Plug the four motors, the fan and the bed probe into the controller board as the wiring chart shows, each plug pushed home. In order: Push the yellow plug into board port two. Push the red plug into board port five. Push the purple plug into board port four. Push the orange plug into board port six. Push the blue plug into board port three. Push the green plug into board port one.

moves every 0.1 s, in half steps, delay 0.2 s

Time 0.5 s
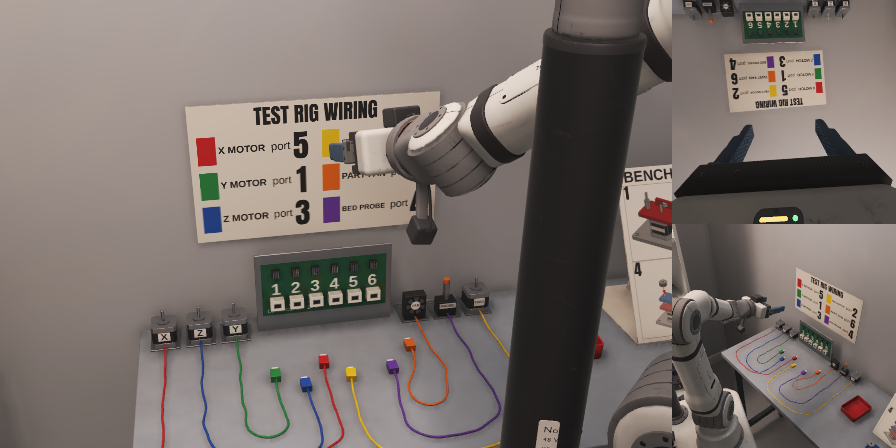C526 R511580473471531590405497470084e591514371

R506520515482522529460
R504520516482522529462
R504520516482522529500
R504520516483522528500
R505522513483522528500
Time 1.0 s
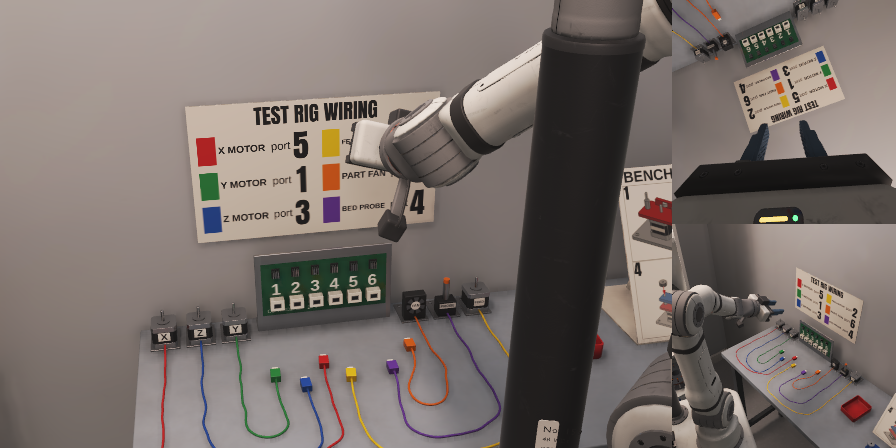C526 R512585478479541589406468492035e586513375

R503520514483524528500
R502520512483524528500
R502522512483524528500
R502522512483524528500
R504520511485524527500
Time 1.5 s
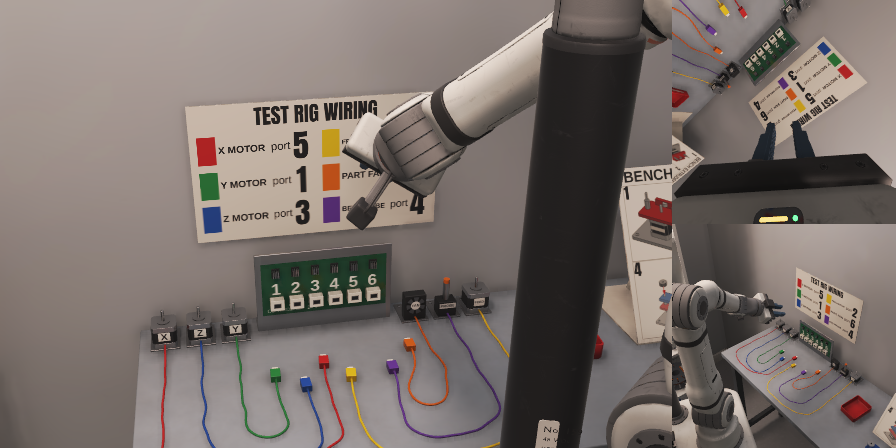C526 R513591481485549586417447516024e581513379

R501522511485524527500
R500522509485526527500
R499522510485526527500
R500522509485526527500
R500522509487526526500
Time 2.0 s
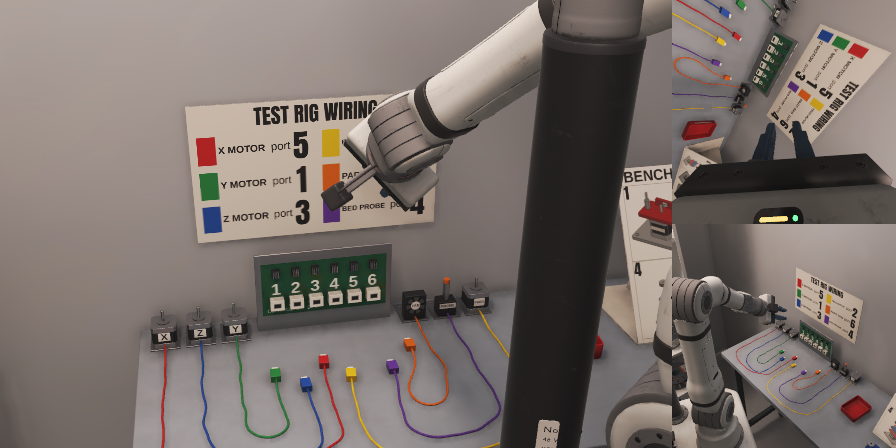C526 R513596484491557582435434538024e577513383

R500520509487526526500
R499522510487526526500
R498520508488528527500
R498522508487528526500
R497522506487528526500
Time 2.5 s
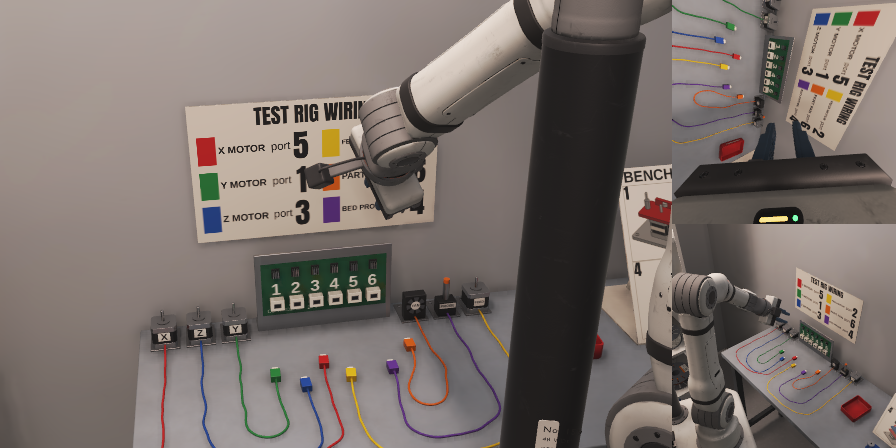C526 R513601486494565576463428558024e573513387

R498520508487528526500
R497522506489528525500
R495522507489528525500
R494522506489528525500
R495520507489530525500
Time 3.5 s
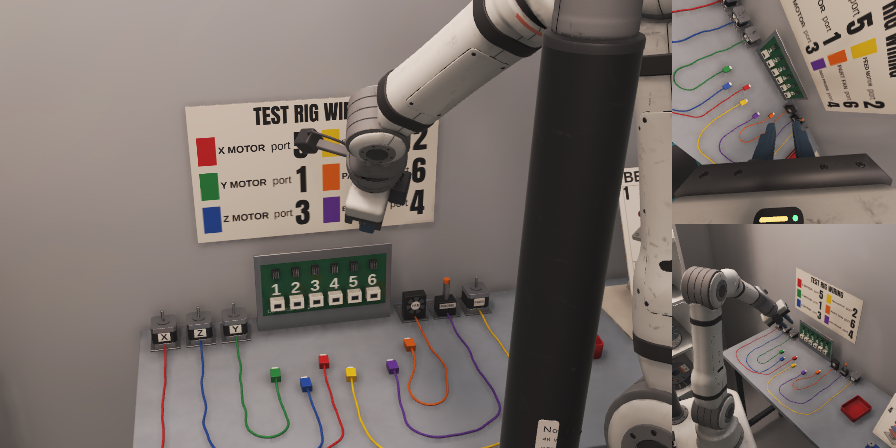C526 R511612490498578563529441575024e564515396

R492520507488530523500
R492520507489530522500
R490518508489532522500
R490518508489532522500
R490520508489532522500
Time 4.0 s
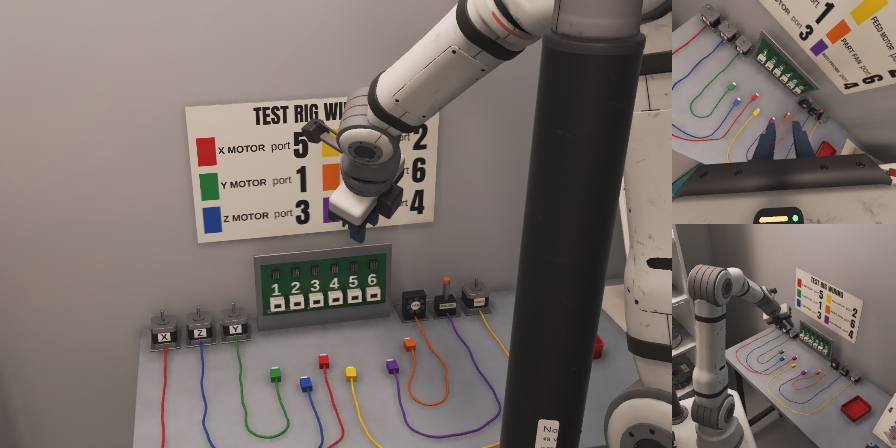C526 R509617492498583556559456568024e561516401

R490520508490532524500
R490520506489532522500
R490518506491532521500
R489516509491532521500
R489518509491532521500
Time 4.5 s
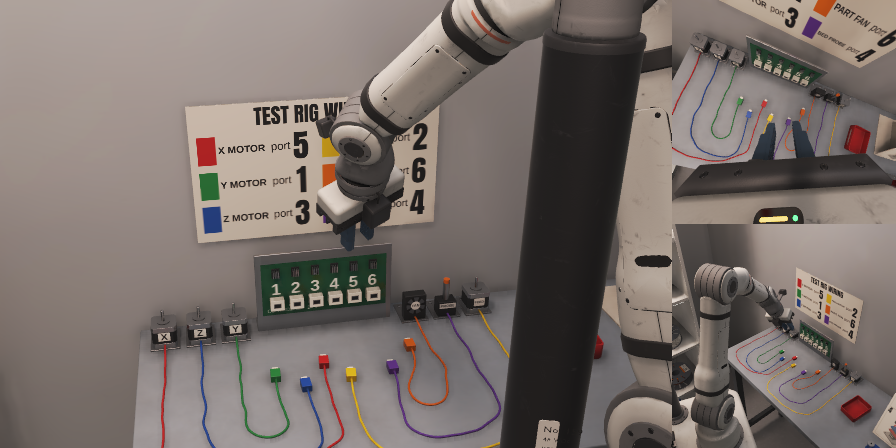C526 R506622494496587549583476551024e558518406

R489516509490530519500
R490516508490530519500
R492512507493522516500
hold
hold
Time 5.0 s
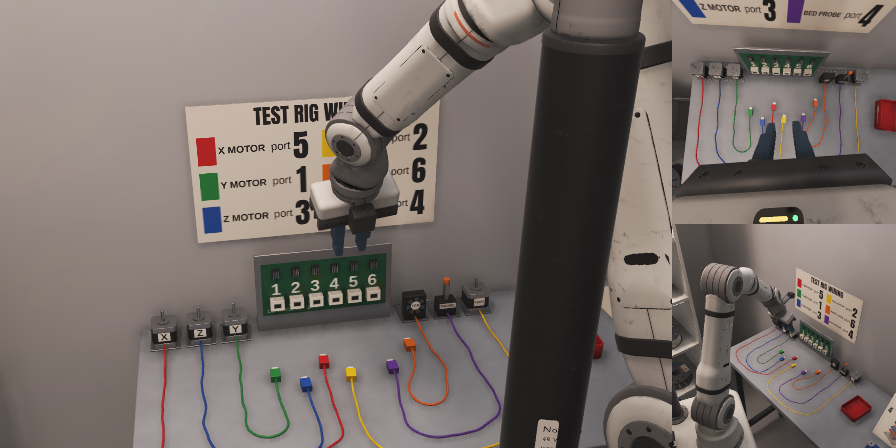C526 R503626496492590543596495528024e555520411

hold
R498502501499506503500
R497506502497512506500
hold
hold
R500498500
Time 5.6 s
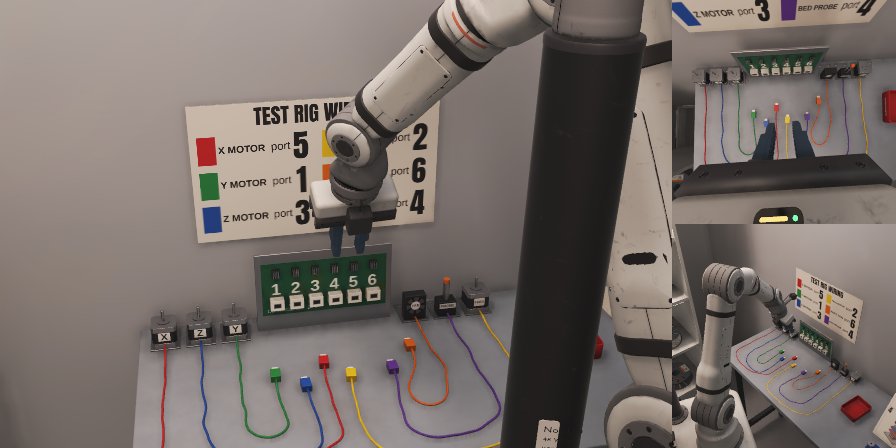C526 R503627496491590542598499522024e554520412

hold
hold
R500504500
R500512500e500512500
R500524500e500526500
R500536500e502538499
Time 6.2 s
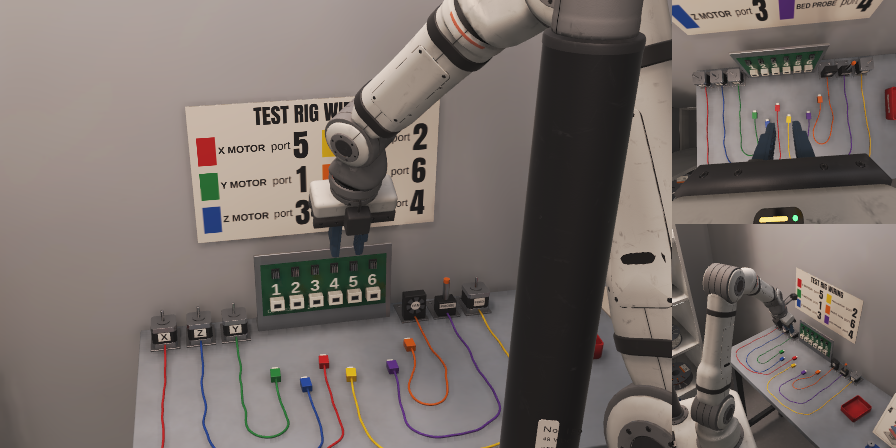C526 R503628497491591542598500521024e554520413

R500546500e499544503
R500554500e496548505
R500554500e497548504
R500548500e500546500
R502544499e500546500
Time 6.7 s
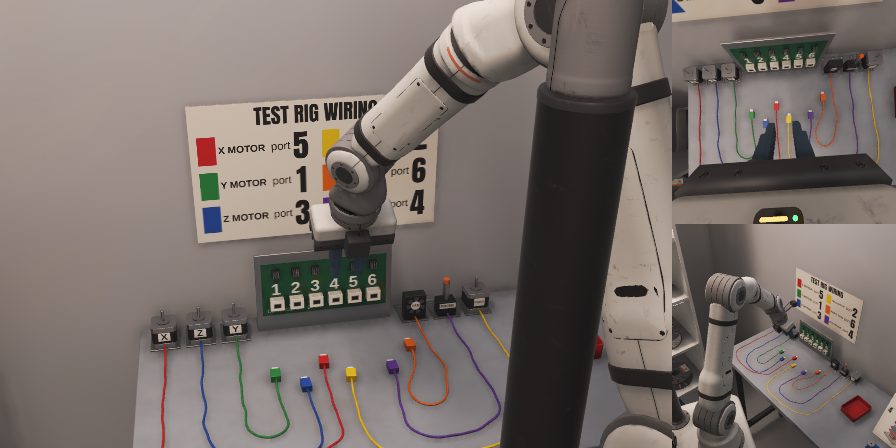C526 R503637497491591541598500521024e553530413

R500542500e500544500
R500544500e500544500
R500544500e500544500
R500544500e500544500
R500542500e500544500
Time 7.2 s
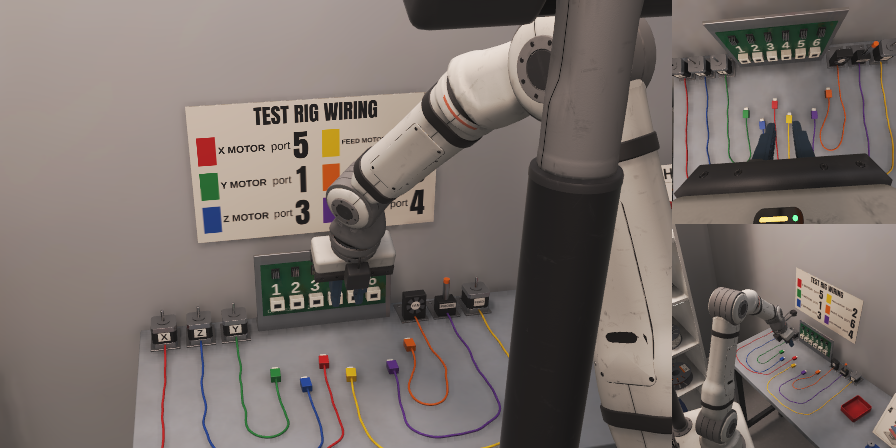C526 R503649497491591542598500521024e553541413

R500544500e500544500
R500542500e500544500
R500542500e500544500
R500542500e502544499
R502538499e503544496
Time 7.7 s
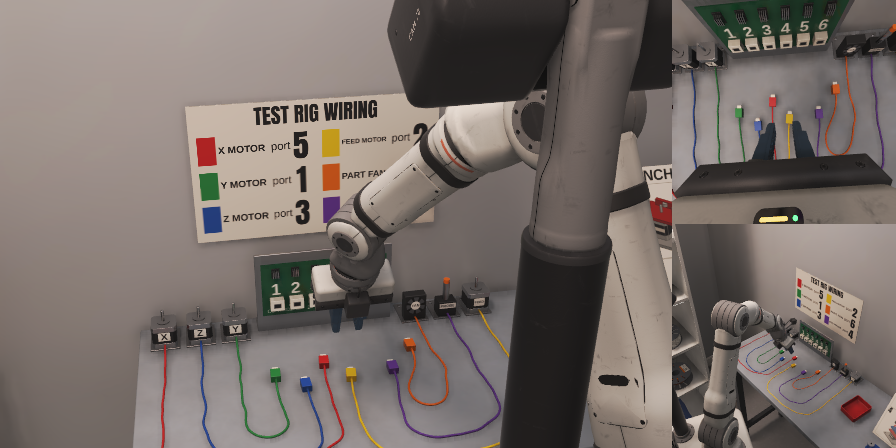C526 R503661497491591542598500521024e553552414

R502526499e506538494
R500512500
hold
hold
hold
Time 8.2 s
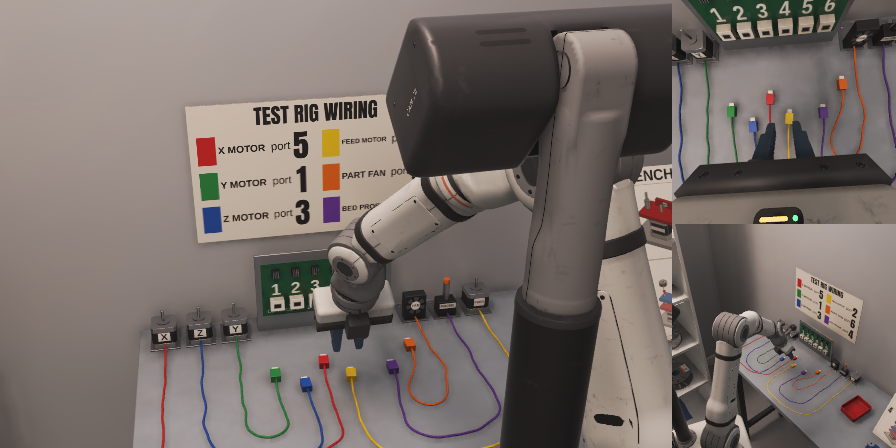C526 R503668497491591542598500521024e554562412

hold
hold
R506510490498506501500
R511524482497512499500
R512546493497520499500
R507562512497522499500
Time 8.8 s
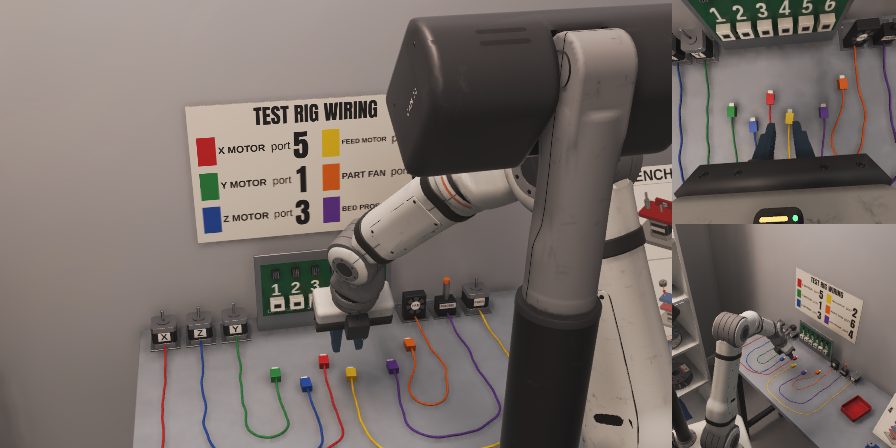C526 R503669496492591541598500519024e554561413

R503566521497516499500
R500556521
R501536513
R499520510
R500508504
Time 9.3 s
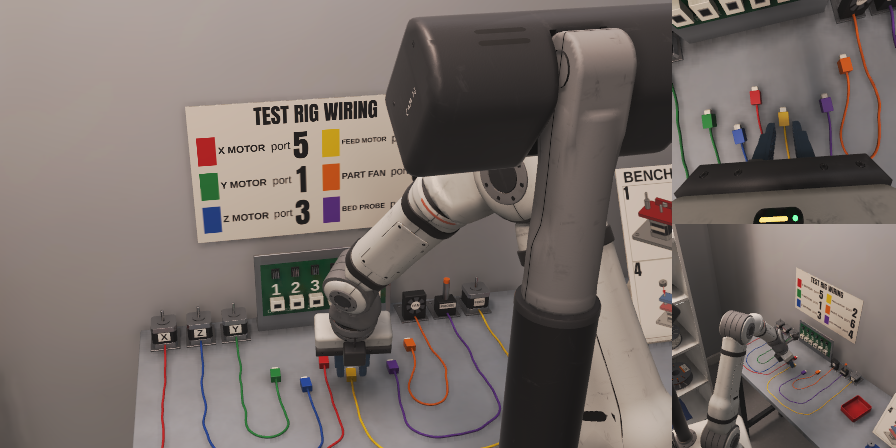C526 R505683498498592540600500506024e548566420

hold
hold
R500500500500500500476
hold
hold
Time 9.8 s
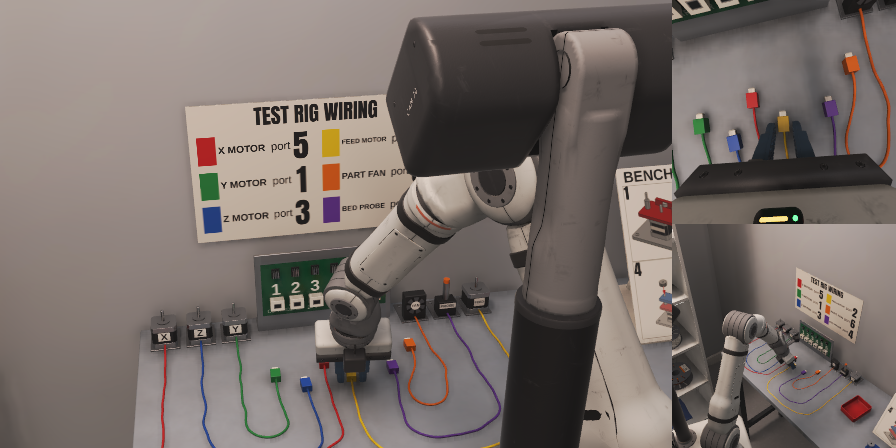C526 R505685499498592540600500506024e547568423

hold
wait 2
R497476502
R492450507
R476426523500496500500
R459422541500492500500
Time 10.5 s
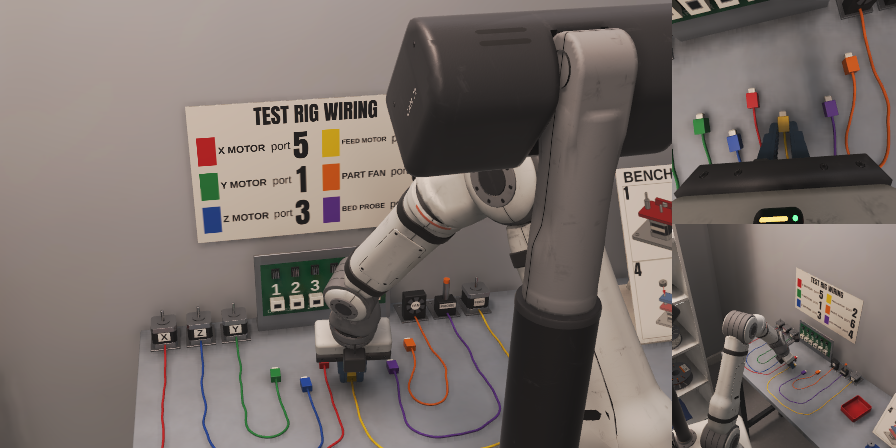C526 R504683500498592540600500506015e548566421

R439434564500488500500
R430456576500486500500
R428488584500486500500
R434512583500488500500
R455528567
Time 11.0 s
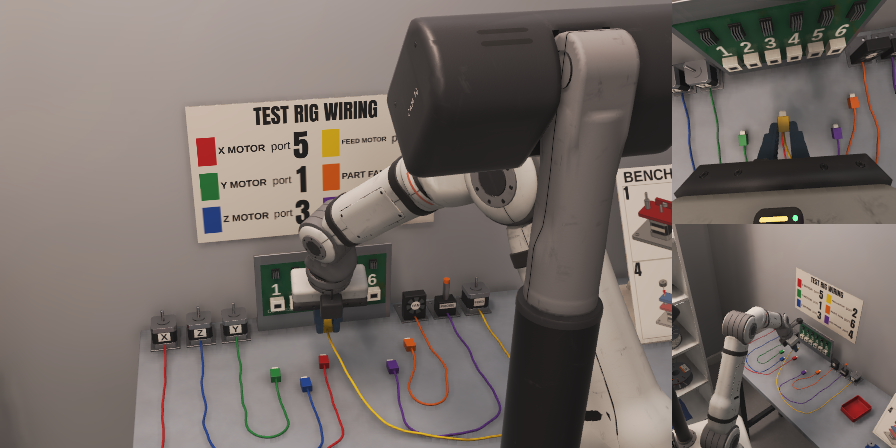C526 R493668511495592539599500514015e545569424

R474530544501496502500
R491520521
R497508506
hold
hold
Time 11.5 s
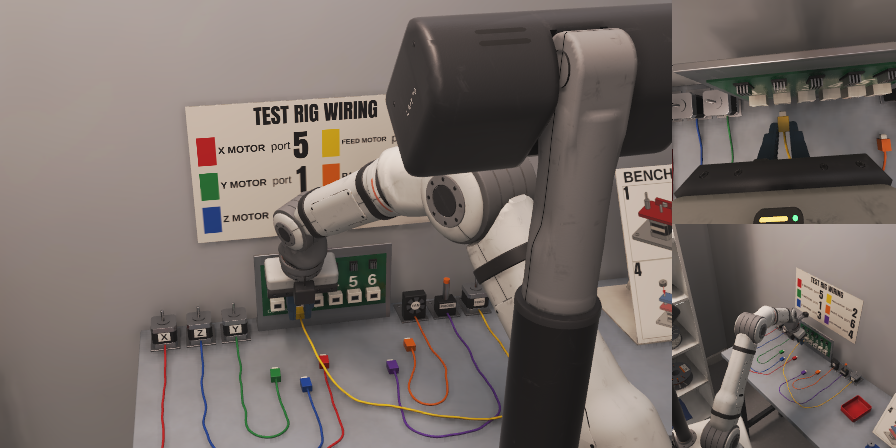C526 R483672525492592539598500520015e538579435

hold
R500498504
R501498511
R501498513
R500500512
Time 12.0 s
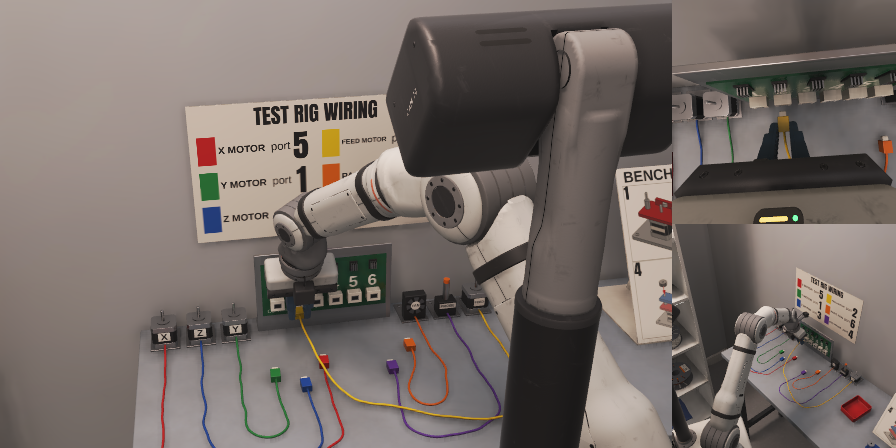C526 R483672526492592539598500520015e538579435

R498498513
R499502514
R496502518
R497502523
R495502528
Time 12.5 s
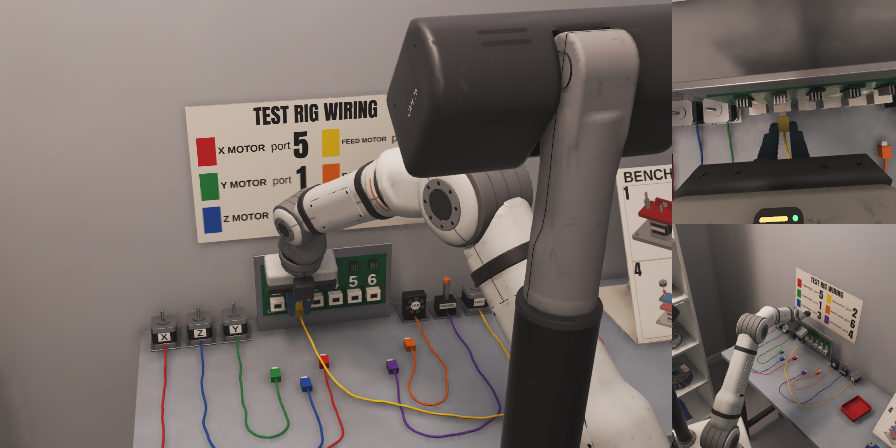C526 R482672528492592538598500520015e537581437

R494502531
hold
hold
R497502515
R499502507
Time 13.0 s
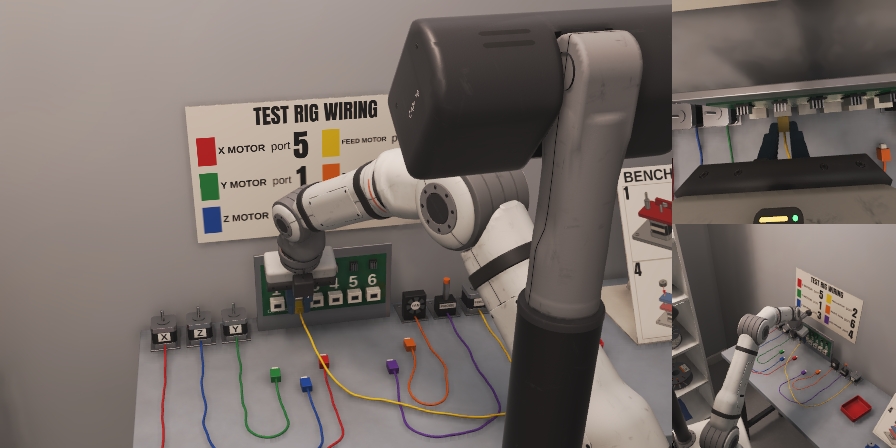C526 R482672529493593537598500520015e536583439

R500500500
R500500496
R502500495
hold
hold
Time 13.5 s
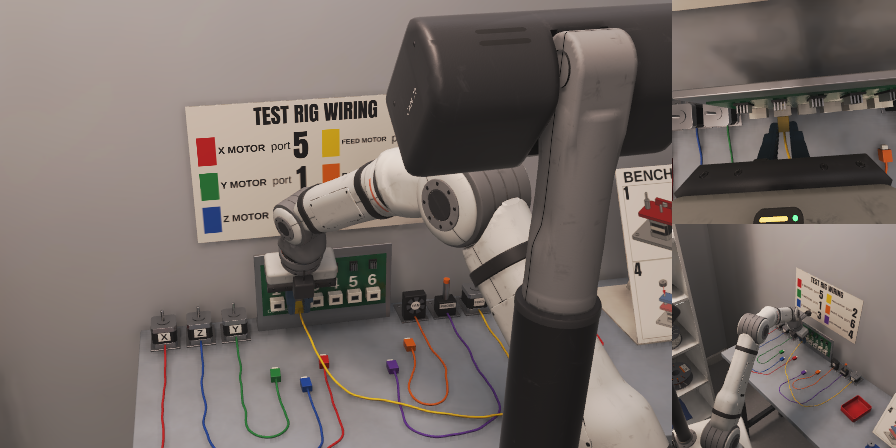C526 R482672529492592539598500520015e537581438

R501500497499500498510
R501500497499500498509
R500500500
hold
hold
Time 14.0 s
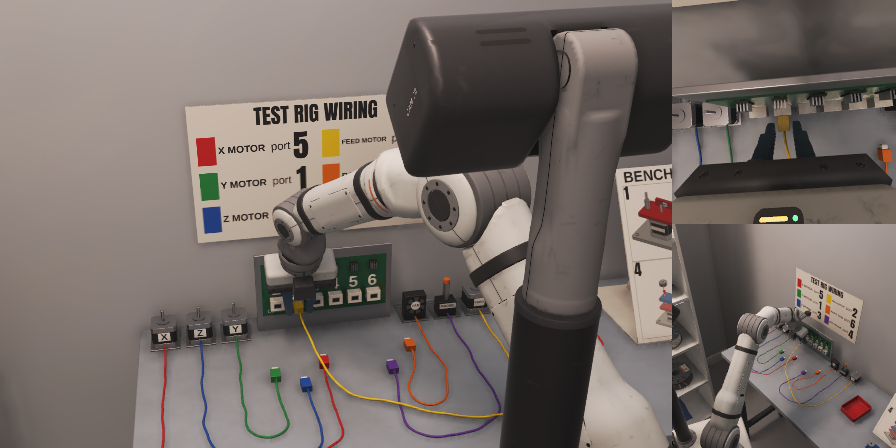C526 R482672529492592539598500520025e537581438

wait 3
R504484491
R507466480
R520454457500502500500
R534458438500504500500
R547472424500508500500
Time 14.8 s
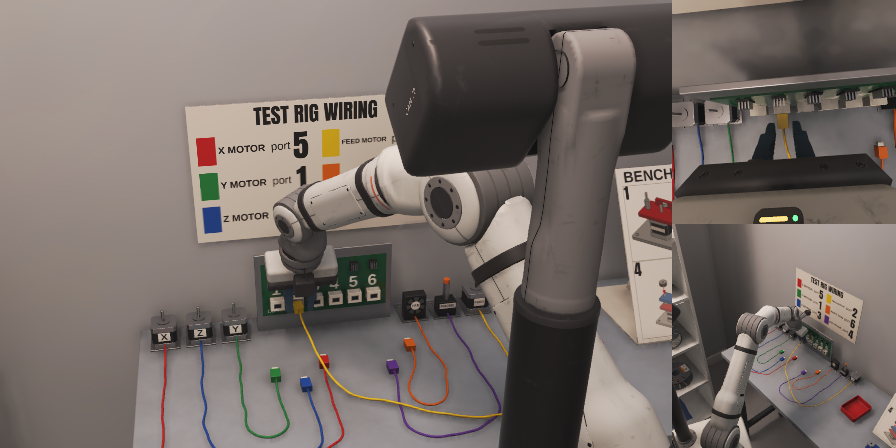C526 R483668527492592539598500520024e539577434

R555488419500510500500
R557510422500510500500
R556522432500508500500
R540530457
R523532480498504501500
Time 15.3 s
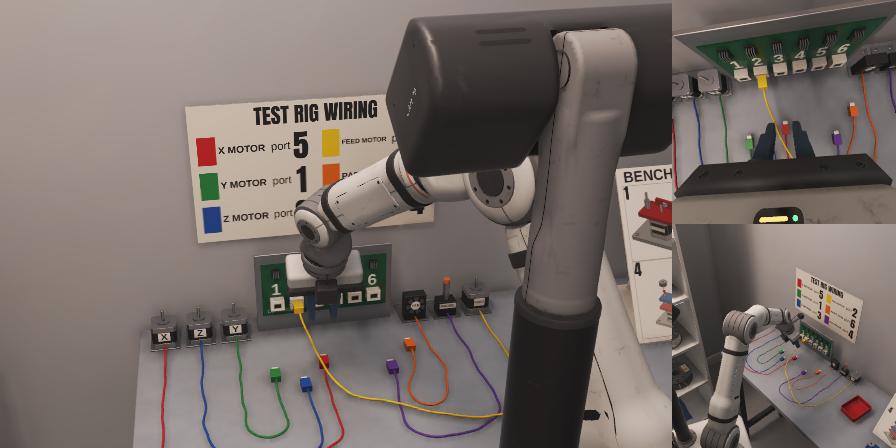C526 R494664510495591540599500514024e547567422

R509524495
R503510498
hold
hold
hold
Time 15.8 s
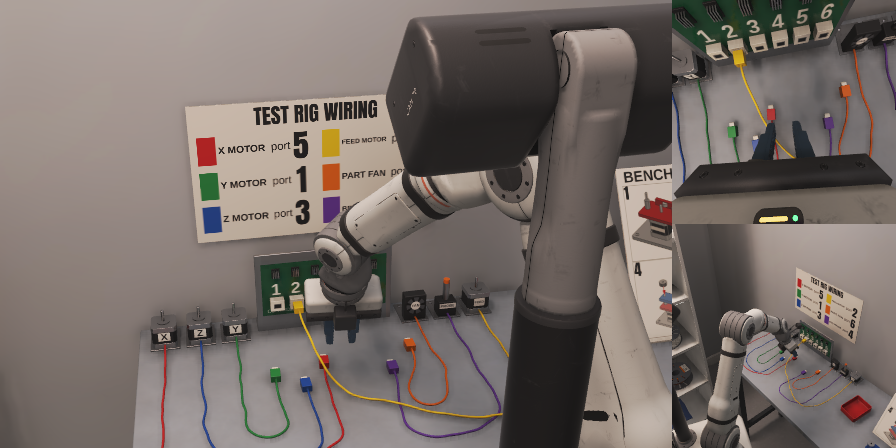C526 R500670504495592540599501510024e550565419

R500510504
R500524509
R500540516
R497544520500502500500
R496544518
R494538517
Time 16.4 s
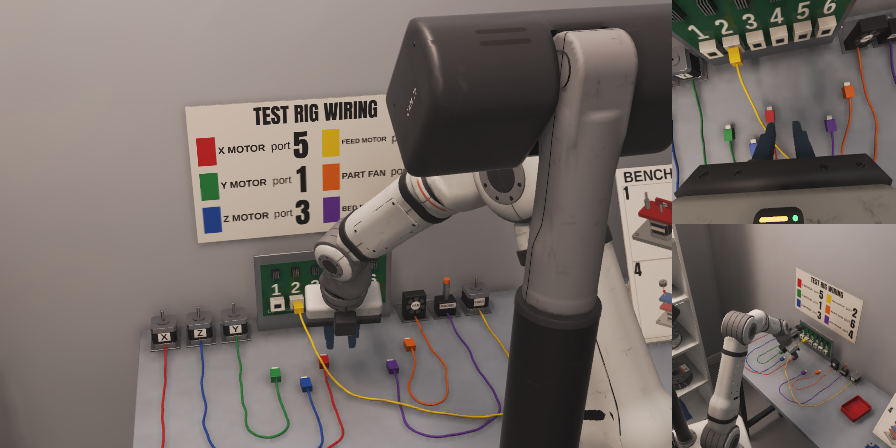C526 R500674506495592540599501511024e548567422

R486524508
R478508501
R473498497
R476498498
R481504499
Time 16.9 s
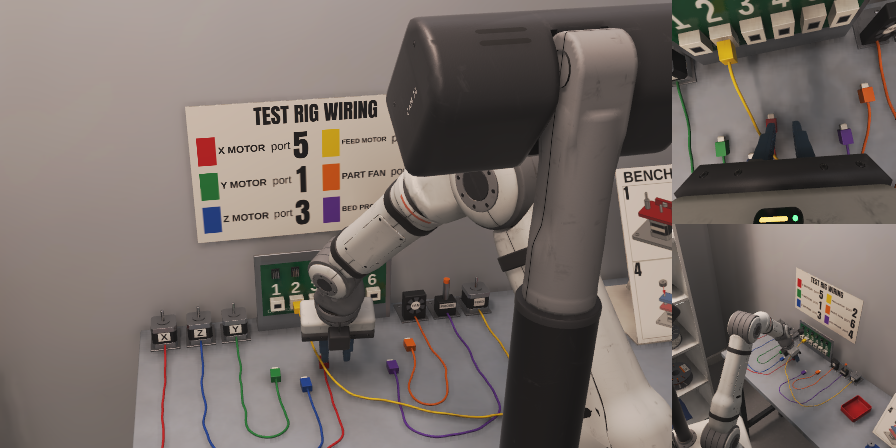C526 R497682509496592540600500509024e544571427

R488508500
R495512498
R499514498
R500512500
R500510500
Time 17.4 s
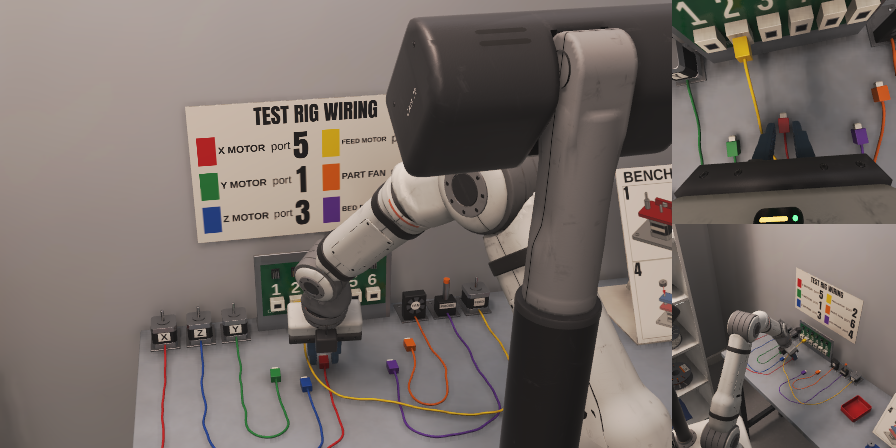C526 R493683509496592540600500510024e541573428

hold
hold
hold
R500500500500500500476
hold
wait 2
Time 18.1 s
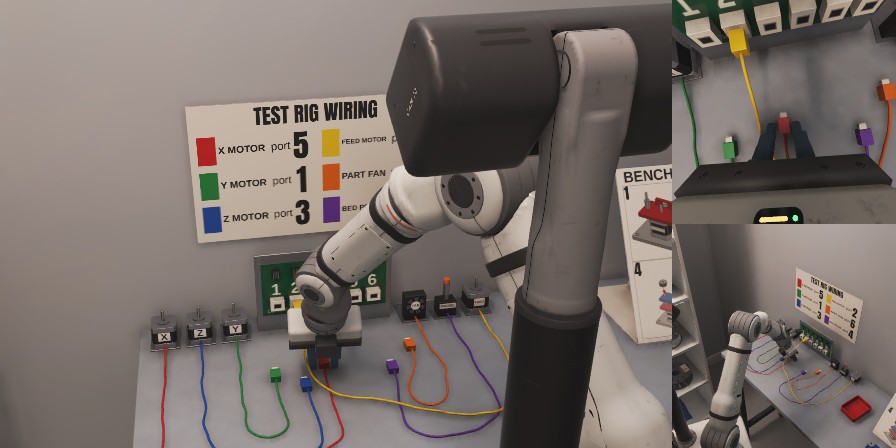C526 R493686508496592540600500510024e540573429

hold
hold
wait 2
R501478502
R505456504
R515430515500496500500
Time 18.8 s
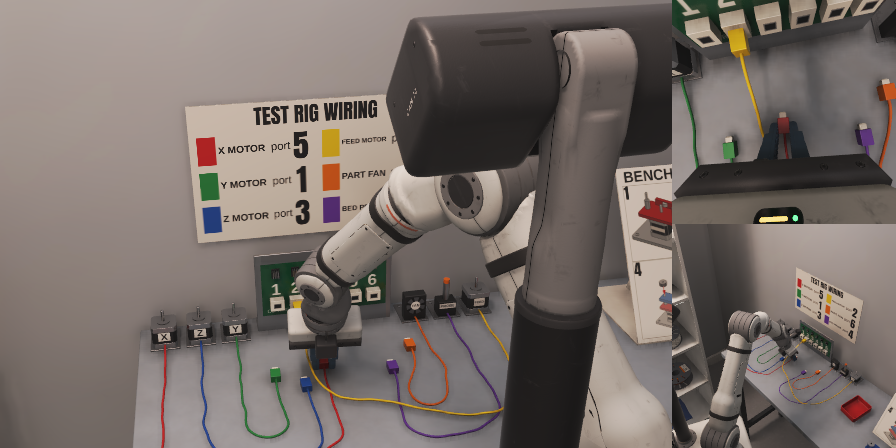C526 R493686508496592540600500510015e540573429

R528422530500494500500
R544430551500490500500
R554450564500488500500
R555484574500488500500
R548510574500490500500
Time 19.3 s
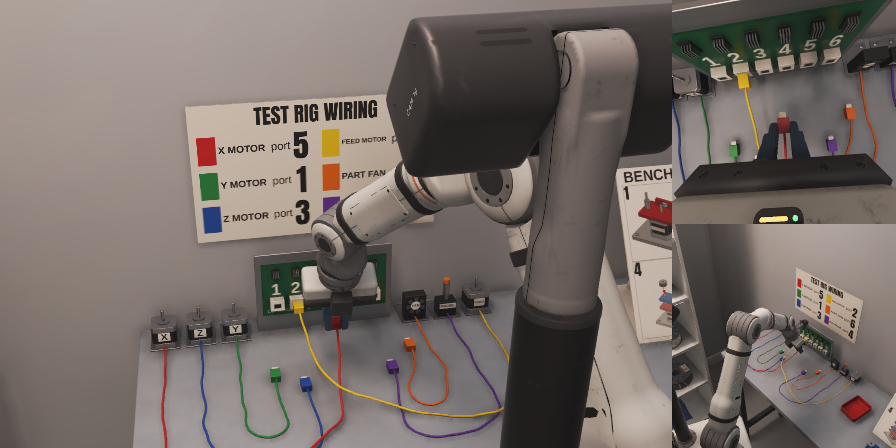C526 R500669516494592539599501515015e547569426

R530528559
R514528538
R503518517
hold
hold
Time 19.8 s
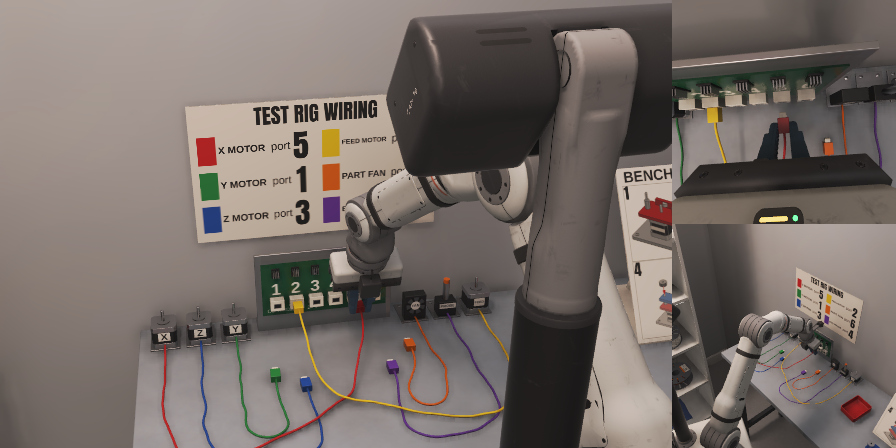C526 R508673530491592539598501520015e550574435

hold
hold
R498500505
R498498513
R497500515
R497498515
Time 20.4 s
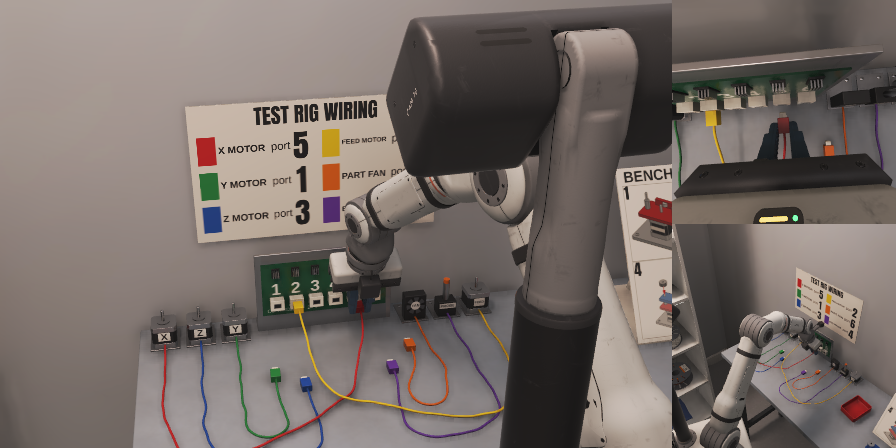C526 R508673531491592539598500520015e550574436

R496500514
R496500514
R497500515
R496500521
R494500526
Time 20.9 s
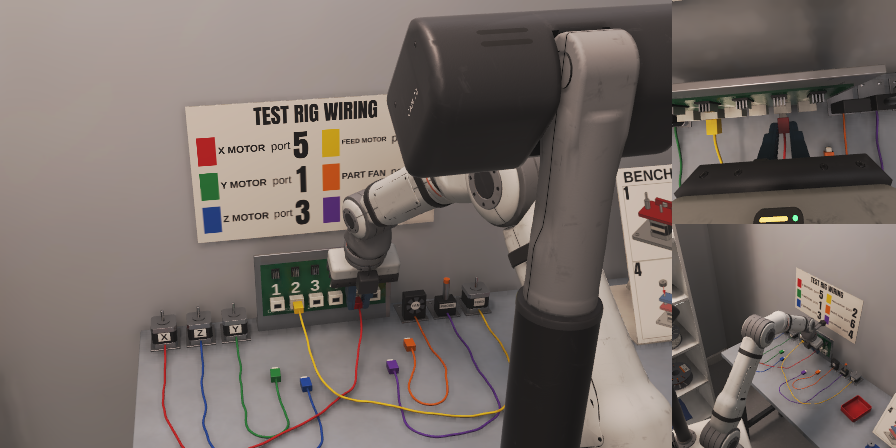C526 R507673534492592538598500520015e549576438

R493500524
R496500521
hold
hold
R496502514
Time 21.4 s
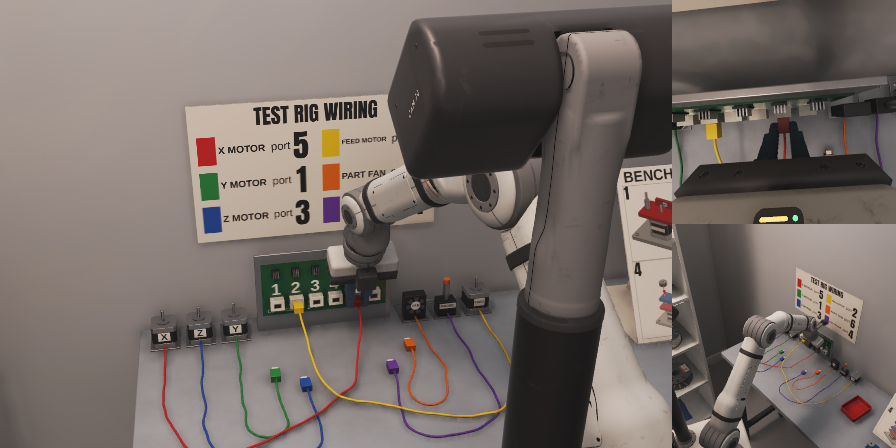C526 R507672535492593537598500520015e549577440

R497502506
R498502501
R500502496
hold
hold
R501502497498500501510
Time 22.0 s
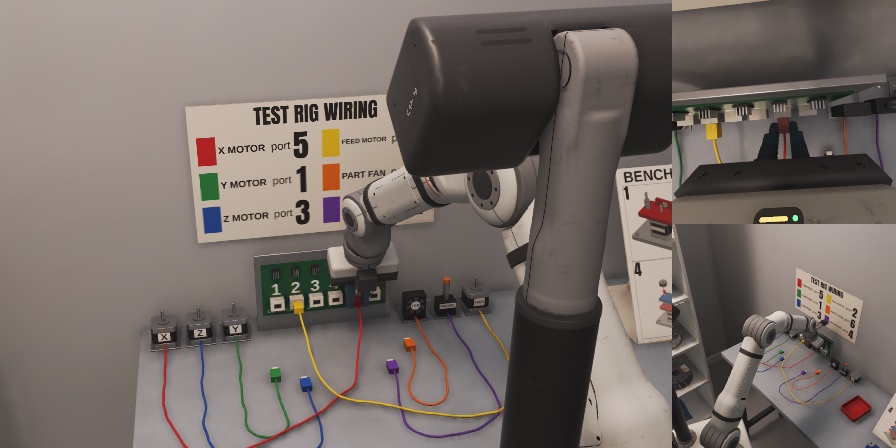C526 R507673535492592539598500520015e549576439

R499502498498500501509
hold
hold
R500498500
hold
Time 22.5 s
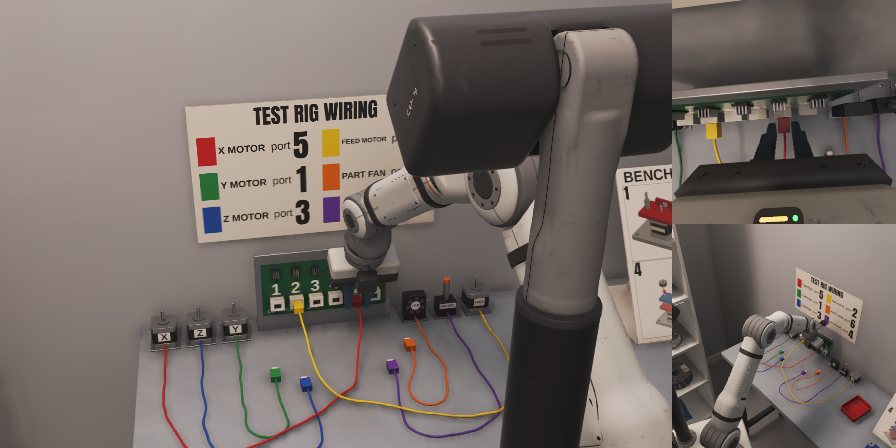C526 R507673535491592539598501520024e549576439

hold
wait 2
R503480489
R508462473
R520450441
R531458416499502498500
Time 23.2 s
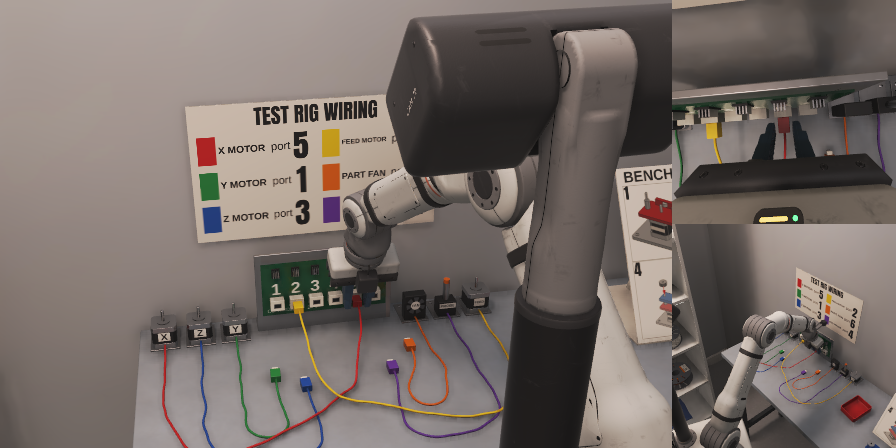C526 R507672535491592539598501520024e550576438

R539472398
R541490392499504498500
R543508393499504498500
R541520401499504498500
R532530427498504501500
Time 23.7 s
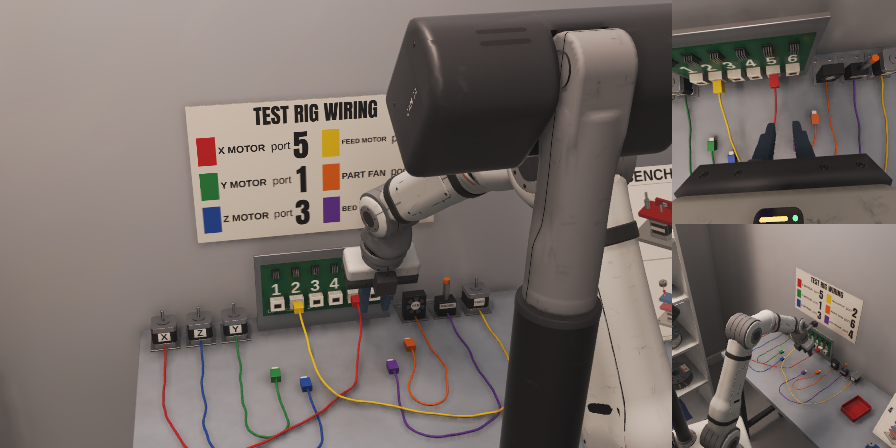C526 R515664514492592539598500519024e557563420

R520534457
R509526483
R503510496499500498500
R500500500
hold
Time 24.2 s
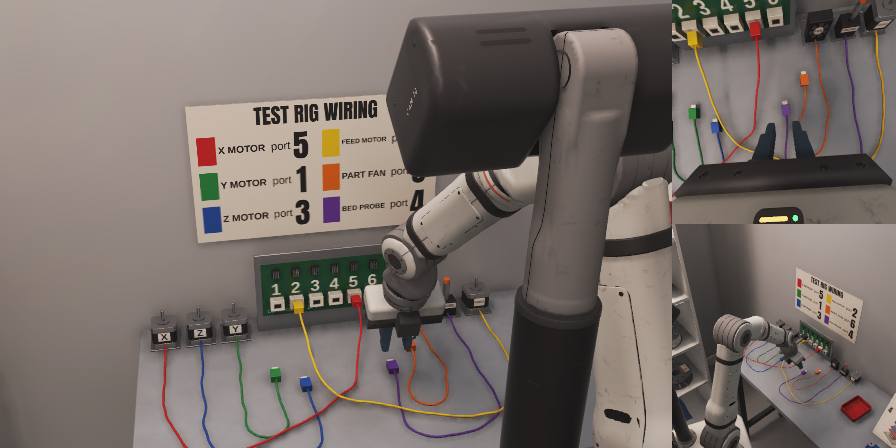C526 R522670498493592539599501516024e561559411

hold
R501514506
R502528512500498500500
R503548521500496500500
R499556523500494500500
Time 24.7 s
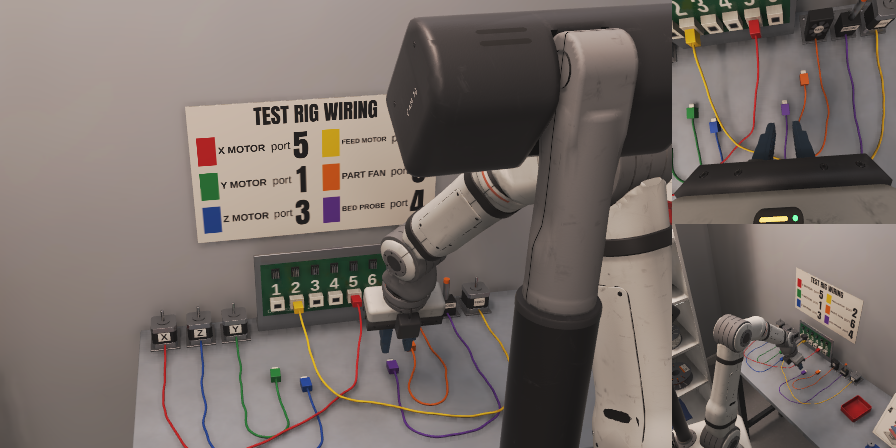C526 R522671499494592539599500516024e561560412

R498554522
R496544518
R498528513
R499518507
hold
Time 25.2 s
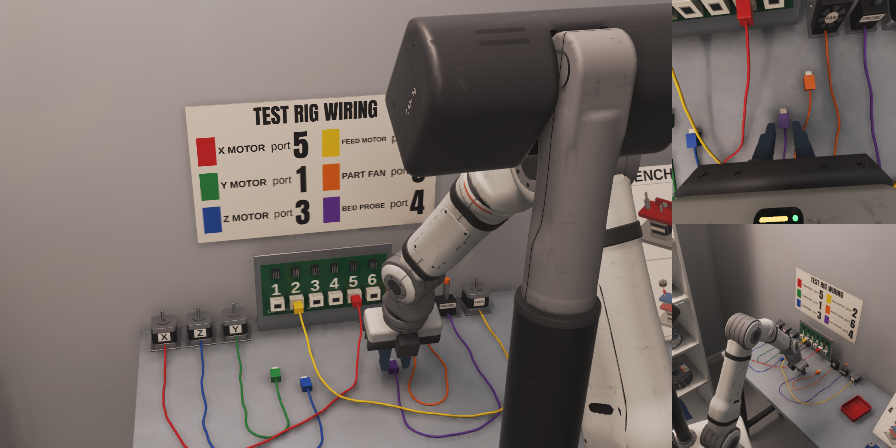C526 R522683504493592538598500519024e557565422

R500502500
hold
R500498500500500500476
hold
hold
